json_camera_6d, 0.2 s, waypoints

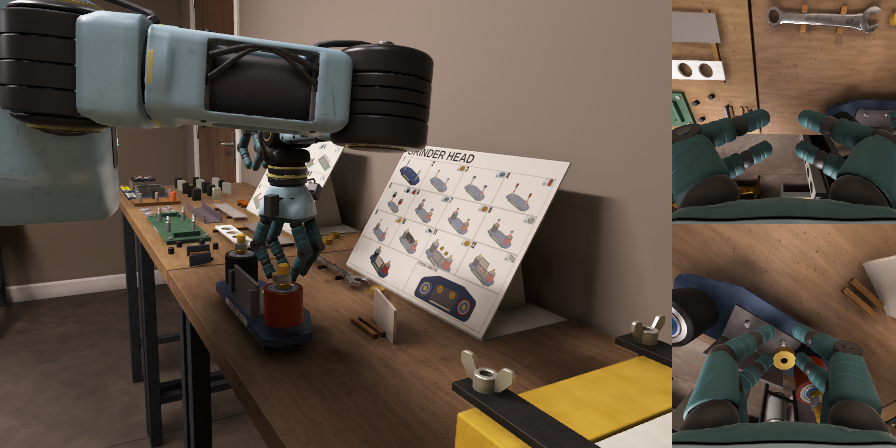R -76 70 821, -2 98 22, 88 12 -46, 17, tips 18 -16 131, 19 16 131, -19 19 132, -19 -19 132. L -153 -104 1061, -2 98 21, 48 19 -86, 24, tips 19 20 109, 19 -20 109, -19 -19 109, -19 20 109. Base. Camera 334, 3 -98 -21
{"right": {"position": [-0.076, 0.070, 0.821], "rotation": [0.481, -0.180, 0.858, 0.877, 0.124, -0.465], "gripper": 0.017, "thumb": [0.018, -0.016, 0.131], "index": [0.019, 0.016, 0.131], "middle": [-0.019, 0.019, 0.132], "ring": [-0.019, -0.019, 0.132]}, "left": {"position": [-0.153, -0.104, 1.061], "rotation": [0.877, -0.079, 0.474, 0.480, 0.191, -0.856], "gripper": 0.024, "thumb": [0.019, 0.020, 0.109], "index": [0.019, -0.020, 0.109], "middle": [-0.019, -0.019, 0.109], "ring": [-0.019, 0.020, 0.109]}, "base": [0.000, 0.000, 0.000]}

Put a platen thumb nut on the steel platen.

{"right": {"position": [-0.080, 0.069, 0.818], "rotation": [0.428, -0.181, 0.886, 0.904, 0.115, -0.413], "gripper": 0.017, "thumb": [0.018, -0.017, 0.130], "index": [0.019, 0.017, 0.131], "middle": [-0.019, 0.004, 0.127], "ring": [-0.019, -0.004, 0.127]}, "left": {"position": [-0.152, -0.104, 1.061], "rotation": [0.882, -0.080, 0.465, 0.471, 0.197, -0.860], "gripper": 0.024, "thumb": [0.019, 0.020, 0.109], "index": [0.019, -0.020, 0.109], "middle": [-0.019, -0.020, 0.108], "ring": [-0.019, 0.020, 0.108]}, "base": [0.000, 0.000, 0.000]}
